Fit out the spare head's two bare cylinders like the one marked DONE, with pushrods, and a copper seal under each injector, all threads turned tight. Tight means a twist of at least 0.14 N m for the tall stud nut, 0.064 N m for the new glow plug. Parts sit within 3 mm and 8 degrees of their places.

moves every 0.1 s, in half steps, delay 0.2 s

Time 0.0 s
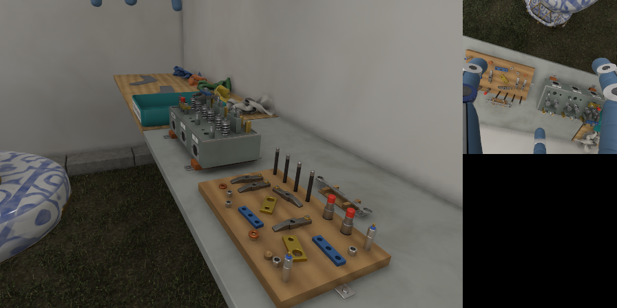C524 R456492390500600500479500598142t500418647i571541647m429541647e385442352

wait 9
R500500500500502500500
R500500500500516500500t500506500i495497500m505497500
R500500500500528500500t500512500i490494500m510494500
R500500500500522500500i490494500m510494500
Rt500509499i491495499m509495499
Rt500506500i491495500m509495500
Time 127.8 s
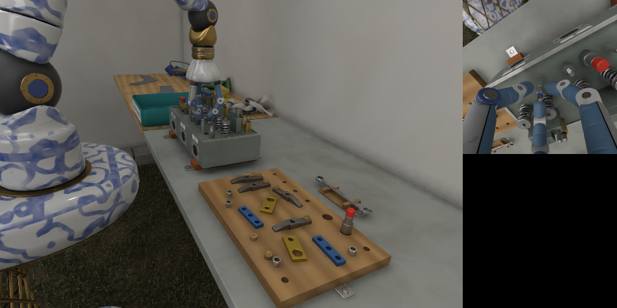C524 R480559449501600501546499589021t500481647i516509647m484509647e434450399

R500500500500386500500
R500498500499388498500
R500500500499388498500
R500500500500386500500e506502495
R500500500500386500500
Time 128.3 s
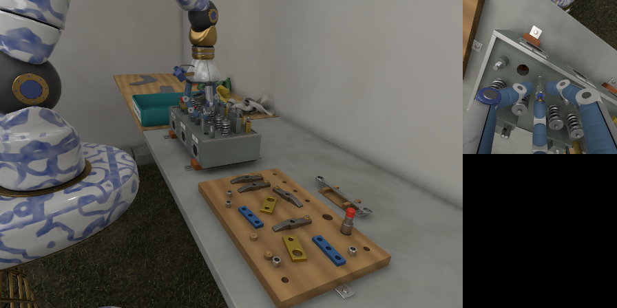C524 R480559449501600501448500585021t500481647i516509647m484509647e437450396

R500498500500386500500
R500498500499386498500
R500500500499394498500
R500500500500432500500
hold
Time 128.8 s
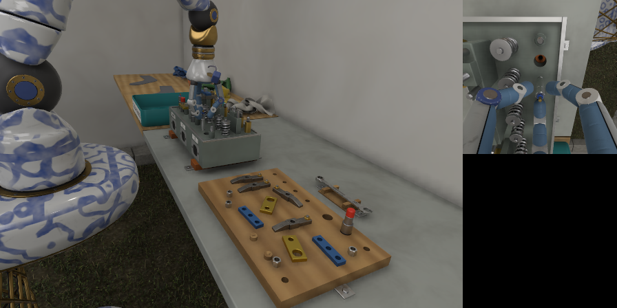C524 R480559449501600501400501498021t500481647i516509647m484509647e440451394

hold
hold
Rt500505500i495498500m504498500
R500500500500502500500
R500500500500504500500t500505500i495497500m504498500
R500500500500510500500t500505500i495497500m505498500
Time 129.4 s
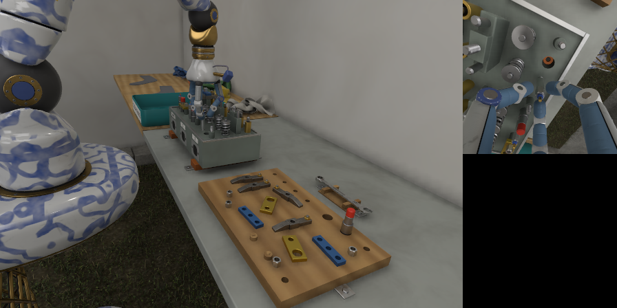C524 R480559449500600501405501468020t500482647i515509647m484509647e441451393

R500500500500528500500t500505500i495497500m504498500
R500500500500552500500t500503500i499499499m504497500
R500500500500580500500t500503498i495497497m503497498
R500500500500600500500t500507496i489494494m508494495
R500500500500610500500t500511493i484492490m513492491
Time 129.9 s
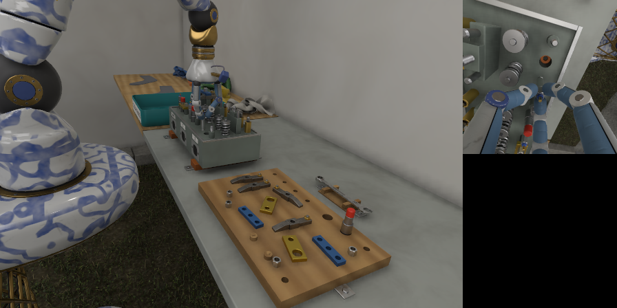C524 R480559449500600501401501489009t500488648i511506648m489507647e440451394

R500500500500614500500t500511494i484492490
R500498500501614502500
R500498500501614502500i485493491m512492492
R500498500500614500500
R500498500500614500500
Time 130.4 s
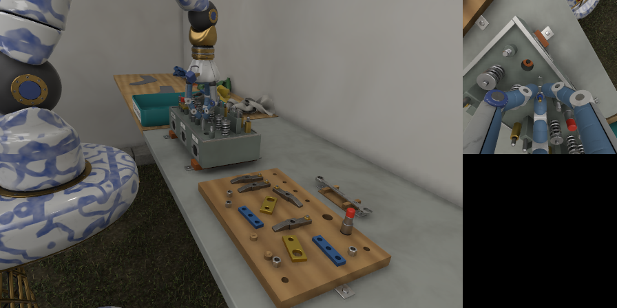C524 R480559449500600501435500576007t500489646i510505647m490506646e438451396

R500498500500614500500
R500498500500614500500
R500498500502614499500e482500514
R502498499503614501500
R502498499501614502500
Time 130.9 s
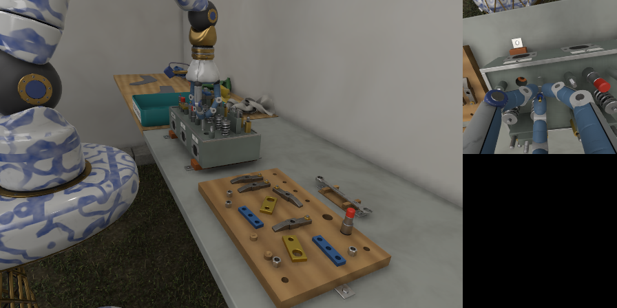C524 R480559449501600500533499594007t500489646i510505647m490506646e435451398

R502498499501614502500
R500498500500614500500
R500498500500614500500
R502498499500612500500
R502498499500614500500
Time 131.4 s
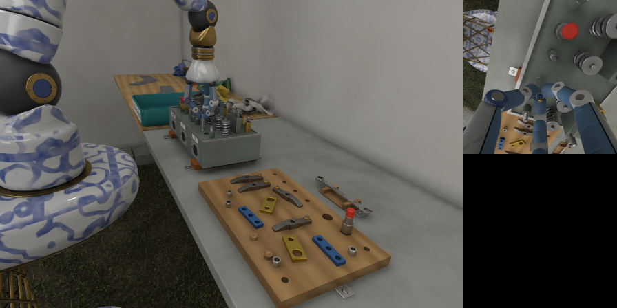C524 R480559449501600501598499519007t500489646i510505647m490506646e431451402

R502498499500614500500
R499498498502614499500
R499498498502614499500e479504516
R502498499501614502500
R500498500501614502500
